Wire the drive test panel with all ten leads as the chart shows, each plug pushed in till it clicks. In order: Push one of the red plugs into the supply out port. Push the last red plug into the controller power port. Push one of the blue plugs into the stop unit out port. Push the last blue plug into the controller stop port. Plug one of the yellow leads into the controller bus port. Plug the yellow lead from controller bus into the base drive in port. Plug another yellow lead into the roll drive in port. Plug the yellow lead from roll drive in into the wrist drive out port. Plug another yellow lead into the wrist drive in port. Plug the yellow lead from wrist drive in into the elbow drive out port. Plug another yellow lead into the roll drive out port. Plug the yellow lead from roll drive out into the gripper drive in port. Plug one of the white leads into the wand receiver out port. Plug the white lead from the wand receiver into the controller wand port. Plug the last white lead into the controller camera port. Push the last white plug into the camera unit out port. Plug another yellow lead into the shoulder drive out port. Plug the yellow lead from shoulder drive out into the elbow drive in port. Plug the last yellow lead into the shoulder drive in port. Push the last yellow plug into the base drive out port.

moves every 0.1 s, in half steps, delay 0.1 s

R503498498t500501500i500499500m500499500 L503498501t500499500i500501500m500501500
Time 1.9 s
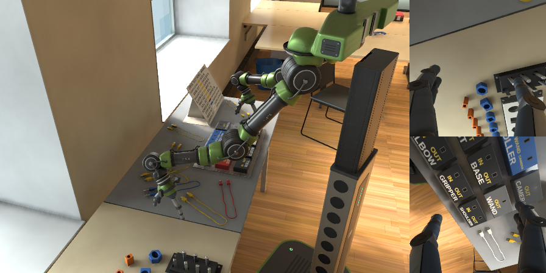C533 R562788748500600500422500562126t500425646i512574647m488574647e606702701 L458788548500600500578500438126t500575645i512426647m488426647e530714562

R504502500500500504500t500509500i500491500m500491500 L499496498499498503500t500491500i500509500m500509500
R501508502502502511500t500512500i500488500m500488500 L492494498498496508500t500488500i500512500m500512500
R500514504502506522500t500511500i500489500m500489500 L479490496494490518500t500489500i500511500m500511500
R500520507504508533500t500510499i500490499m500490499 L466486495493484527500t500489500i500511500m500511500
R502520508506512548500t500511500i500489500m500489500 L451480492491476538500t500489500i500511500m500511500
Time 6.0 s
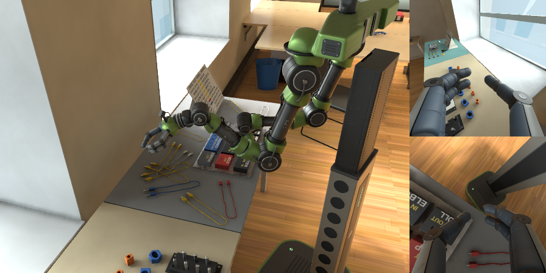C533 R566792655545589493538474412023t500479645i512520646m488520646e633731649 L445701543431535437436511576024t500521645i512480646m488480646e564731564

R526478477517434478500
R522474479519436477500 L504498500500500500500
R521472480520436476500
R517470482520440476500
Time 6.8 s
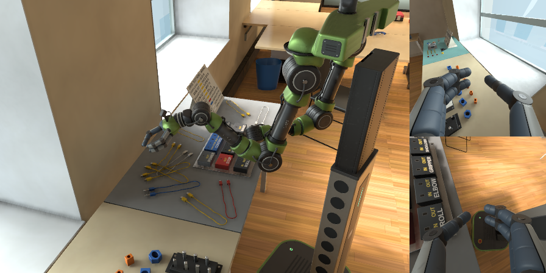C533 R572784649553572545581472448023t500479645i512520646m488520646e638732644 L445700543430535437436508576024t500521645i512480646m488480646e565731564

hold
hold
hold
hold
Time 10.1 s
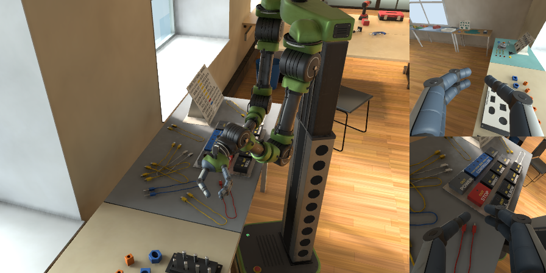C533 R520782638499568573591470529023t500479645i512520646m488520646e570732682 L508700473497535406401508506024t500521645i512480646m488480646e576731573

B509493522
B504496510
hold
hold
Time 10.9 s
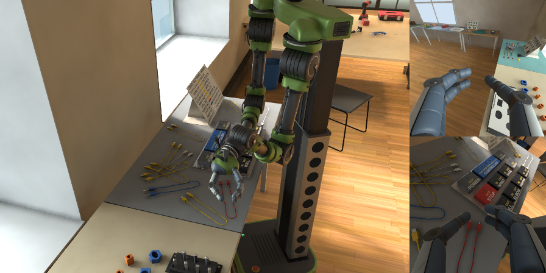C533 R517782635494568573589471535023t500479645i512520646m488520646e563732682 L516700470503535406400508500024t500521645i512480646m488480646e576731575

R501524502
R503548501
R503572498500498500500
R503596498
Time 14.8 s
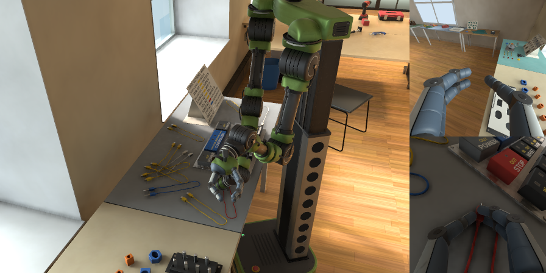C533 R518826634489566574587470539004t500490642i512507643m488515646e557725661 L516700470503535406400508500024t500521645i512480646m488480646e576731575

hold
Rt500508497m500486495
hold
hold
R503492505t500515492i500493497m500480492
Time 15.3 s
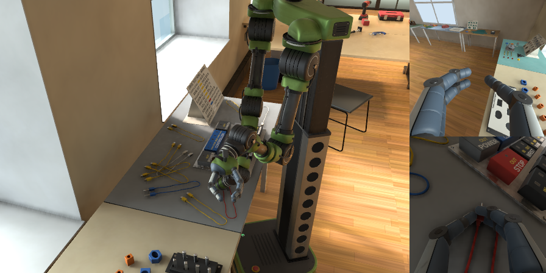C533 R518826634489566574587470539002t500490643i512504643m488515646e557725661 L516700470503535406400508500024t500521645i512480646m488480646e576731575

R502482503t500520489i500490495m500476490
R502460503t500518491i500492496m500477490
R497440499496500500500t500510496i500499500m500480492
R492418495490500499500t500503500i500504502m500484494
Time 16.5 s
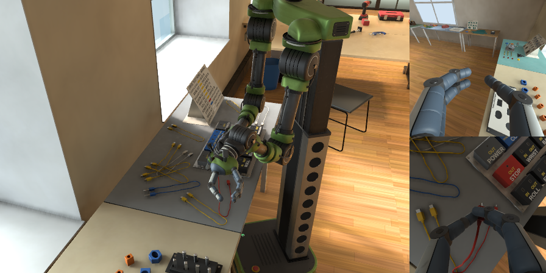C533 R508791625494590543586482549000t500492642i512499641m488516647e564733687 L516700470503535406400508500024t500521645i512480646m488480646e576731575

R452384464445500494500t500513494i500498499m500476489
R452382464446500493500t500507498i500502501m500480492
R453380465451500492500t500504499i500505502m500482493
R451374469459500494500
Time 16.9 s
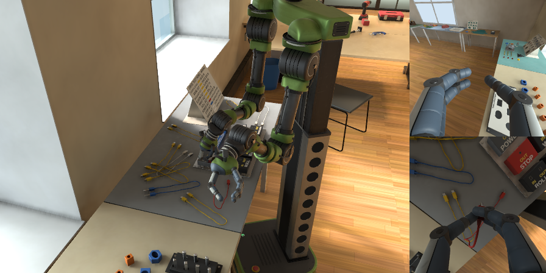C533 R501773618498599514585494552000t500491643i512500641m488516647e563734691 L516700470503535406400508500024t500521645i512480646m488480646e576731575

R450372476466500495500t500506498m500483493
R451366481475500497500
R451362485480500498500
R451360488486500499500
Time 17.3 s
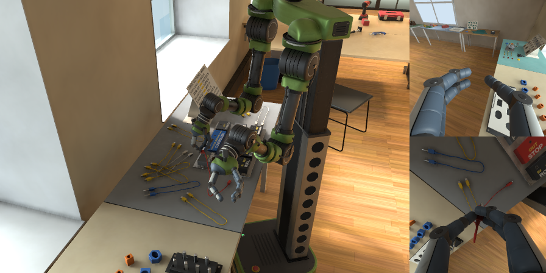C533 R493753614501600496585501553002t500489644i512503643m488515647e559733687 L516700470503535406400508500024t500521645i512480646m488480646e576731575

R450360491487500498500
R450360491489500497500
R450358491489500497500
R450358491490500499500
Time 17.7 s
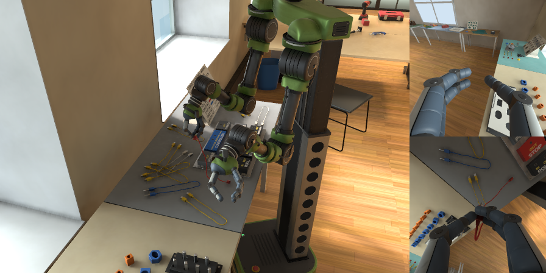C533 R485731611502599489585504552002t500489644i512503643m488514647e548729678 L516700470503535406400508500024t500521645i512480646m488480646e576731575

R450358491490500499500
R450358491490500499500
R451360492489500497500
R455370492489500497500
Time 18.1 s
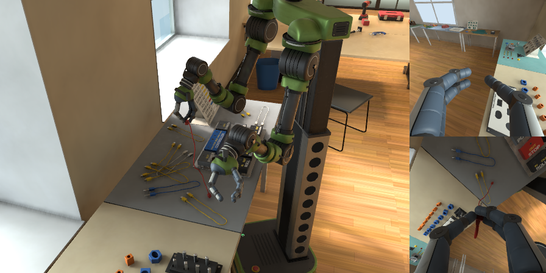C533 R476709609502599484585507552002t500489644i512503643m488514647e534721667 L516700470503535406400508500024t500521645i512480646m488480646e576731575

R460384496490500499500
R470410497493500500500
R478434499494500501500
R490460499496500500500
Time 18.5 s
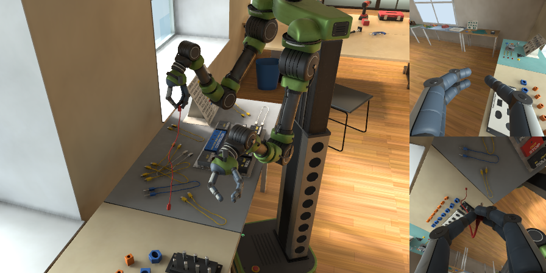C533 R470692608503598479585508552002t500489644i512503643m488514647e522711660 L516700470503535406400508500024t500521645i512480646m488480646e577731575

hold
hold
hold
hold
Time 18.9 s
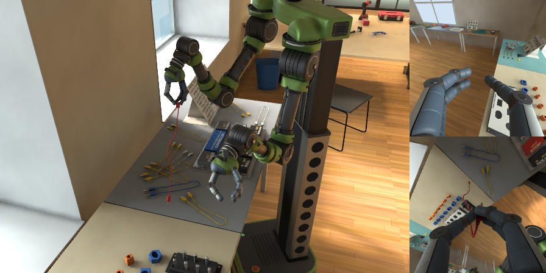C533 R469688607503597477585509552002t500489644i512503643m488514647e519708659 L516700470503535406400508500024t500521645i512480646m488480646e577731575

hold
hold
hold
R503498505
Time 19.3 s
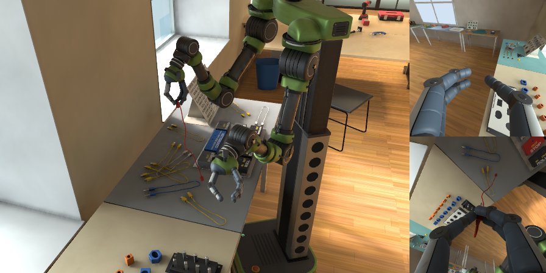C533 R469688607503597477585509552002t500489644i512503643m488514647e519708659 L516700470503535406400508500024t500521645i512480646m488480646e577731575

hold
hold
hold
hold
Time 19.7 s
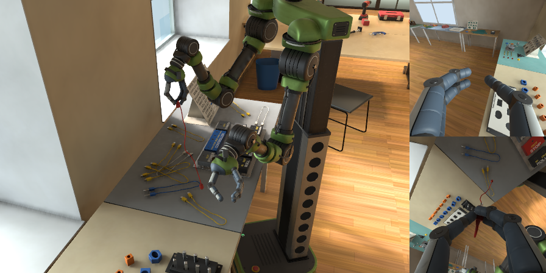C533 R469688607503597477585509552002t500489644i512503643m488514647e519708659 L516700470503535406400508500024t500521645i512480646m488480646e577731575

hold
hold
hold
hold
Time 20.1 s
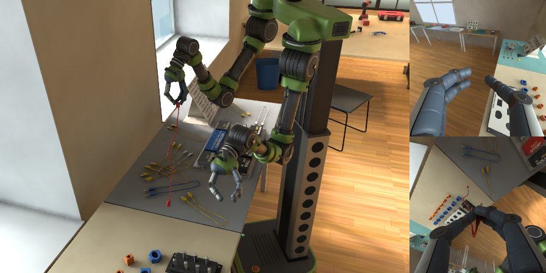C533 R469688607503597477585509552002t500489644i512503643m488514647e519708659 L516700470503535406400508500024t500521645i512480646m488480646e577731575

hold
hold
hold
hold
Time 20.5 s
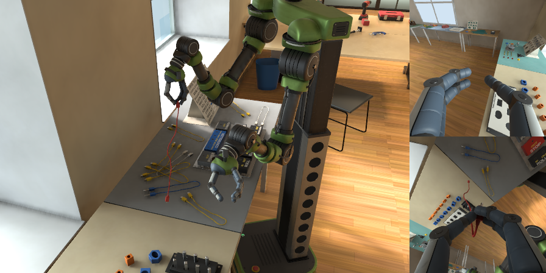C533 R469688607503597477585509552002t500489644i512503643m488514647e519708659 L516700470503535406400508500024t500521645i512480646m488480646e577731575

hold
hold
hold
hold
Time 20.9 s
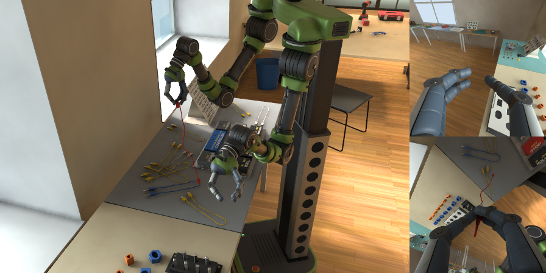C533 R469688607503597477585509552002t500489644i512503643m488514647e519708659 L516700470503535406400508500024t500521645i512480646m488480646e577731575

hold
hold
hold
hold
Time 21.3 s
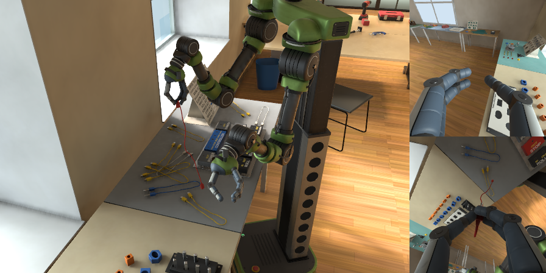C533 R469688607503597477585509552002t500489644i512503643m488514647e519708659 L516700470503535406400508500024t500521645i512480646m488480646e577731575

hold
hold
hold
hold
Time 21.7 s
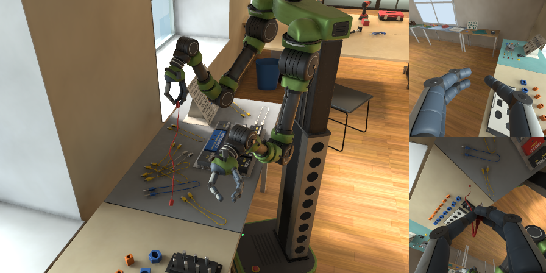C533 R469688607503597477585509552002t500489644i512503643m488514647e519708659 L516700470503535406400508500024t500521645i512480646m488480646e577731575

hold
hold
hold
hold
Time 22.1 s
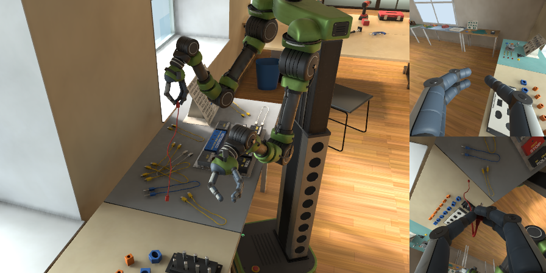C533 R469688607503597477585509552002t500489644i512503643m488514647e519708659 L516700470503535406400508500024t500521645i512480646m488480646e577731575

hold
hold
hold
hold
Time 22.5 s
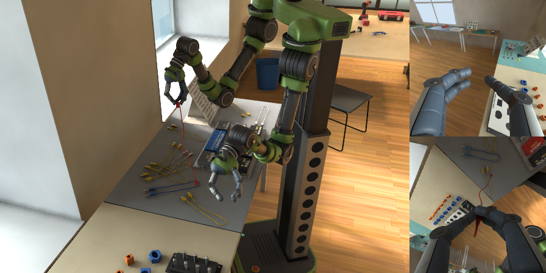C533 R469688607503597477585509552002t500489644i512503643m488514647e519708659 L516700470503535406400508500024t500521645i512480646m488480646e577731575

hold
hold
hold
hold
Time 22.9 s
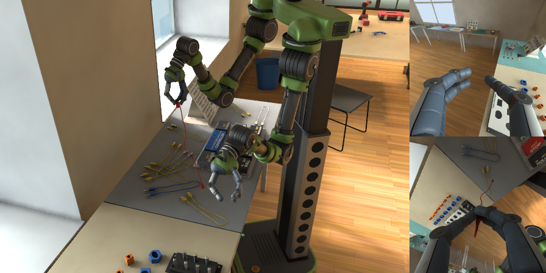C533 R469688607503597477585509552002t500489644i512503643m488514647e519708659 L516700470503535406400508500024t500521645i512480646m488480646e577731575

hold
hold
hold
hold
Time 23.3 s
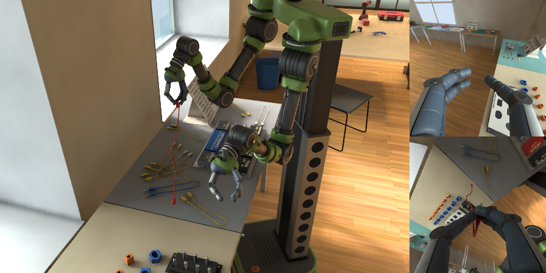C533 R469688607503597477585509552002t500489644i512503643m488514647e519708659 L516700470503535406400508500024t500521645i512480646m488480646e577731575

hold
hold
R512502509499504503500
R527506514499510505500
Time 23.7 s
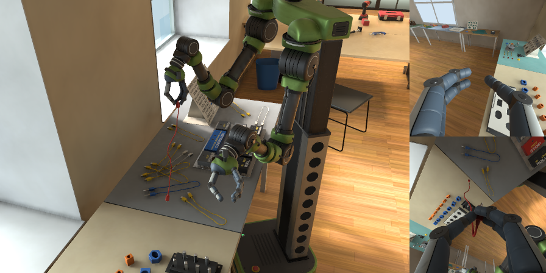C533 R469688607503597477585509551002t500489644i512503643m488514647e519708659 L516700470503535406400508500024t500521645i512480646m488480646e577731575

R550514524500518512500
R574520532499526517500
R598528541500536523500
R614534548501542528500t500510496i500498499m500482492
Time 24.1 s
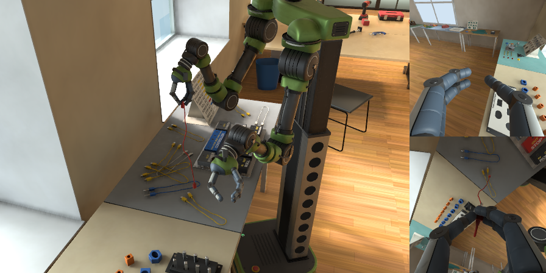C533 R476691610495597477589515543002t500489644i512503643m488514647e525713660 L516700470503535406400508500024t500521645i512480646m488480646e577731575

R624538553504546530500t500513494i500495498m500480491
R628540556504548530500t500516492i500494497m500478489
R628540556507550531500t500518491i500493497m500476488
R625542555509550530500t500519490i500493497m500474487
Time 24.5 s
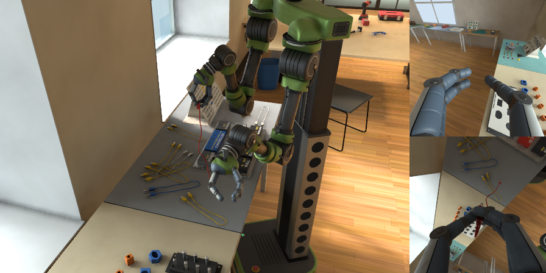C533 R494697618474595482593529520000t500490644i512500641m488515647e545724665 L516700470503535406400508500024t500521645i512480646m488480646e577731575

R614546557510548529500t500520490i500493497m500473486
R602556560509544527500m500472486
R577570565508538525500t500520490i500494497
R553588571506532522500
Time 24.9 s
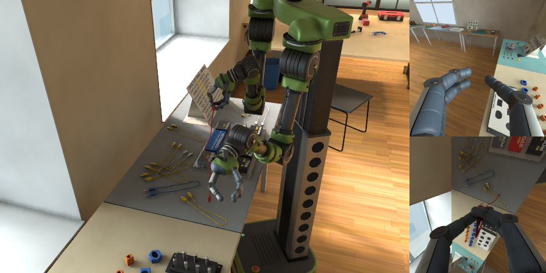C533 R512704627457590495590543499000t500491644i512498641m488515647e562731676 L516700470503535406400508500024t500521645i512480646m488480646e576731575

R525606576503524520500
R505618581499520517500t500518491i500496497m500473486
R492624587494516513500t500512495i500501500m500477489
R485624591489518509500t500506498i500505502m500482492
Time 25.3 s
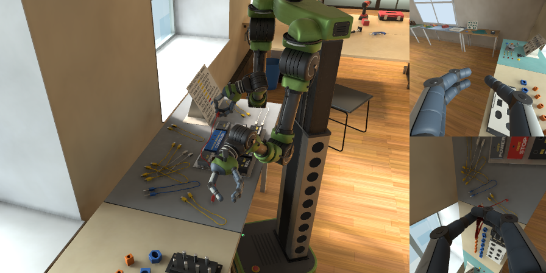C533 R515720638447585502584553487000t500491644i512498641m488515647e569734700 L516700470503535406400508500024t500521645i512480646m488480646e576731575

R482622593482520504500
R477620593475522501500t500508497i500502501m500481492
R473616598468526498500t500512495i500498500m500480491
R470614600464528499500t500515493i500496498m500478489
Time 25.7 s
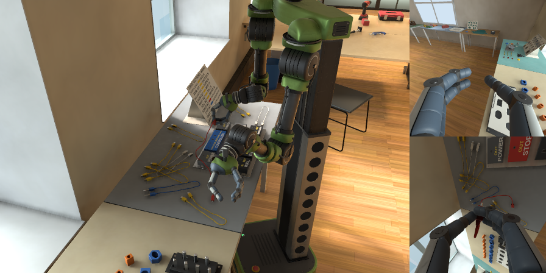C533 R512740652445583500580553473001t500489644i512501642m488514647e574731725 L516700470503535406400508500024t500521645i512480646m488480646e576731574

R469614603460530499500t500517492i500494497m500476488
R468614601459530502500t500519490i500493496m500474487
R470614600457532503500t500521489i500492496m500472485
R472614599458534504500
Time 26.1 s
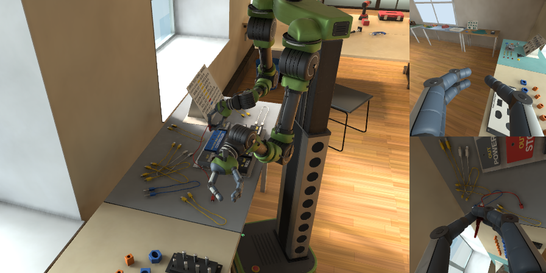C533 R506758668445583491575544450000t500490644i512498641m488515647e588723740 L516700470503535406400508500024t500521645i512480646m488480646e576731574

R472614599459534509500m500471485
R473616594460534511500
R477618585465532512500
R482618570471528510500
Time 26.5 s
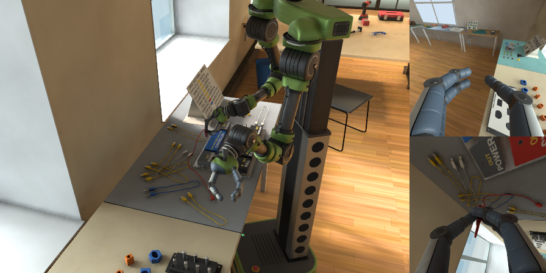C533 R501776683439578484562533429000t500491644i512497641m488514647e607718737 L516700470503535406400508500024t500521645i512480646m488480646e576731574

R486620551479520508500
R490620534487514506500
R494614518
R498602508
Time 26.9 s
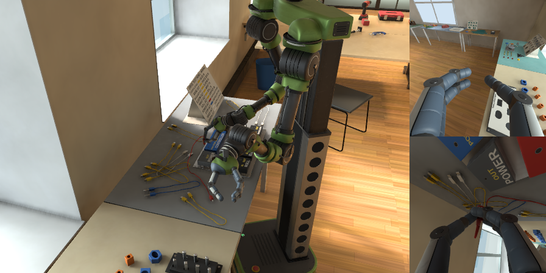C533 R499795690434573482552527419000t500491644i512497641m488514647e613720725 L516700470503535406400508500024t500521645i512480646m488480646e576731574

R499578503
R501556502t500518491i500496498m500473486
R501532502t500512495i500501500m500477489
Rt500506498i500505502m500482492
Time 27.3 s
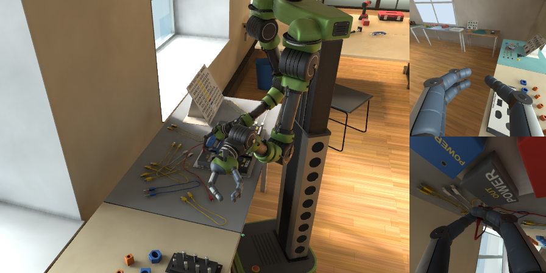C533 R498807691434573482551527418000t500490644i512497641m488514647e608723721 L516700470503535406400508500024t500521645i512480646m488480646e576731574

hold
hold
Rt500508497
hold
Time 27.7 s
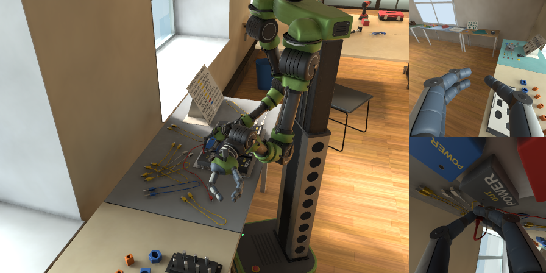C533 R498809691434573482551527418002t500489645i512502642m488514646e607724720 L516700470503535406400508500024t500521645i512480646m488480646e576731574

hold
hold
hold
R502500499
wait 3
R500500500
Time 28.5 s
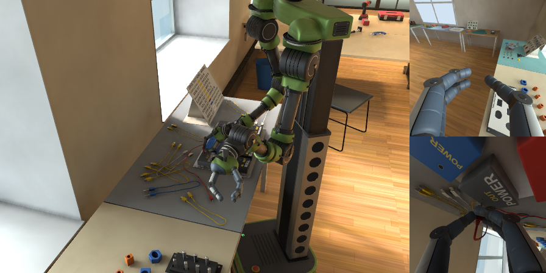C533 R498809691434573482551527418002t500489645i512502642m488514646e607724721 L516700470503535406400508500024t500521645i512480646m488480646e576731574

R499502498502500503500
hold
R499502498503500505500
hold
R500502500
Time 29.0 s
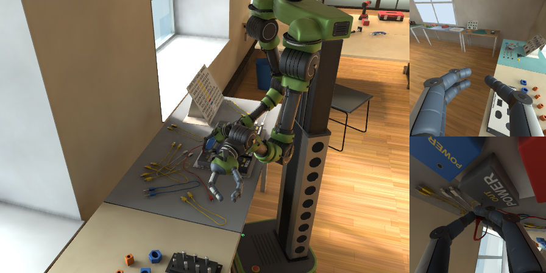C533 R498809690433572483551528419002t500489645i512502642m488514646e606724721 L516700470503535406400508500024t500521645i512480646m488480646e576731574

R500500500
hold
hold
R504502502502500499500
R508504505501502497500
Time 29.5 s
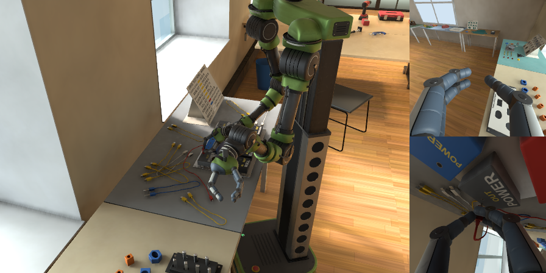C533 R498809690432571484550529419002t500489645i512502642m488514646e605724721 L516700470503535406400508500024t500521645i512480646m488480646e576731574

R510506505502502496500
R510506505
R505506504m500483493
R500508500
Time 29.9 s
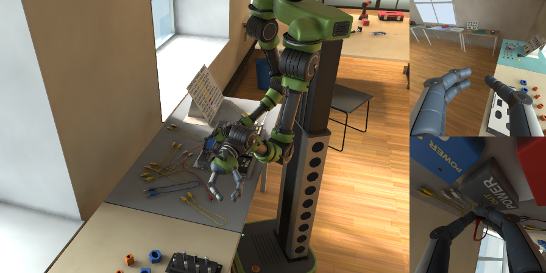C533 R499810691433573485550530419002t500489645i512502642m488514646e605724722 L516700470503535406400508500024t500521645i512480646m488480646e576731574

R495506499
R492506495
R491504496
R493504497
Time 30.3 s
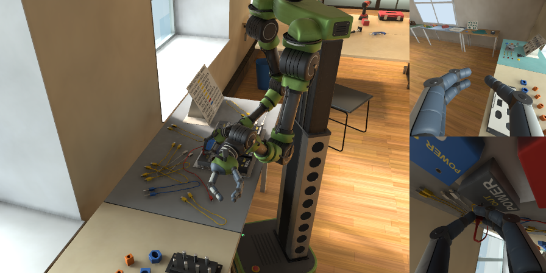C533 R498811690433573485550530419002t500489645i512502642m488514646e604725721 L516700470503535406400508500024t500521645i512480646m488480646e576731574

R497506499
R501506502
R502506503t500512495i500498499m500482492
R502506503t500515493i500496498m500480491
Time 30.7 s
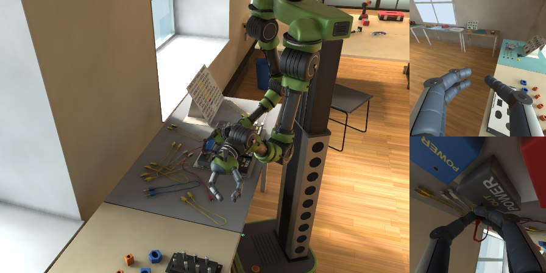C533 R497812690433573485550530419002t500489645i512502642m488514646e603725721 L516700470503535406400508500024t500521645i512480646m488480646e576731574

Rt500518492i500494498m500478490
Rt500520490i500494497m500476488
Rt500521489i500493497m500474487
Rt500522488i500493496m500472486
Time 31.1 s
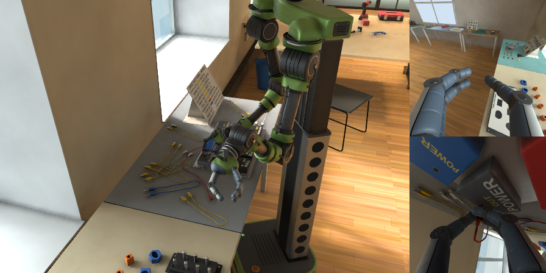C533 R497812690433573485550530419000t500490644i512498641m488514646e603725720 L516700470503535406400508500024t500521645i512480646m488480646e576731575

hold
hold
R501508502
R501516502
R501520502
